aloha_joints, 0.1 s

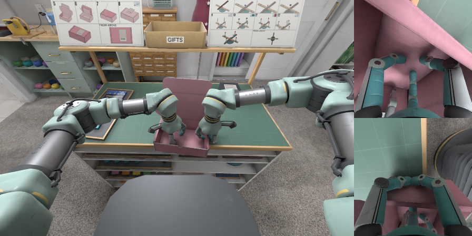R joints 96 31 -113 109 -121 85 92, 470 -144 25, 7 -5 -100, -79 61 -9, 5, tips 0 -11 140, 6 -2 137, -12 7 141. L joints 76 19 -86 99 -136 99 102, 486 10 16, 8 -14 -99, 60 80 -6, 36, tips 0 23 143, 21 -12 142, -26 -15 146. Torso joints 253. Base. Head 0 46. Camera 102 -1 545, 69 0 -72, 0 -100 0
[1.329, 0.339, -1.503, 1.726, -2.381, 1.734, 1.779, 0.25, 0.000, 0.023, 0.143, 0.021, -0.012, 0.142, -0.026, -0.015, 0.146, 1.680, 0.539, -1.968, 1.909, -2.110, 1.483, 1.610, 0.03, 0.000, -0.011, 0.140, 0.006, -0.002, 0.137, -0.012, 0.007, 0.141, 0.253, 0.000, 0.000, 0.000, 0.001, 0.803]

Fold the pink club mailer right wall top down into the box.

[1.300, 0.344, -1.505, 1.716, -2.386, 1.710, 1.779, 0.32, 0.000, 0.030, 0.146, 0.027, -0.015, 0.146, -0.026, -0.015, 0.146, 1.675, 0.551, -1.959, 1.902, -2.093, 1.473, 1.593, 0.00, 0.000, -0.003, 0.136, -0.006, -0.004, 0.130, 0.006, -0.003, 0.129, 0.253, 0.000, 0.000, 0.000, 0.002, 0.803]
